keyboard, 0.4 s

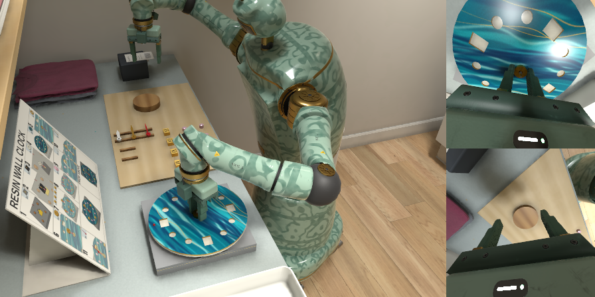R -276 657 1415, -1 100 0, 100 1 -10, 80. L -59 757 739, 2 100 0, 66 -1 -75, 26. Base. Camera 820, 0 60 80, 100 -1 0

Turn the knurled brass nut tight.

L> s1 e4 x25
